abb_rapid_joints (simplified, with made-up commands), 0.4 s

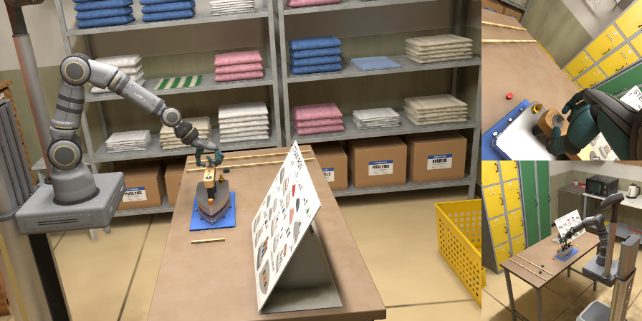R joints -14 12 -8 120 -14 12 20, 505 52 138, 0 0 -100, 100 -1 0, 17, tips 14 19 90, 14 60 92, 5 36 62. Torso joints 577. Base. Camera 641 -1437 728, -2 93 -36, 100 -1 -9
MoveAbsJ [-13.9,12.1,-7.7,119.7,-14.2,12.0,20.2], v10, fine, tool0;
g_MoveTo 16.9;
Set_thumb [13.6,18.6,90.4];
Set_index [13.8,60.0,91.9];
Set_middle [5.5,36.3,62.3];
Set_torso [577.3];
Set_base [0.0,0.0,0.0];

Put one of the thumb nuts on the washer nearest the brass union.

MoveAbsJ [-12.3,8.3,-5.9,118.0,-11.8,17.4,17.2], v80, fine, tool0;
g_MoveTo 17.1;
Set_thumb [13.7,18.3,90.4];
Set_index [13.6,60.0,91.8];
Set_middle [5.5,36.3,62.4];
Set_base [-0.1,-0.1,0.0];
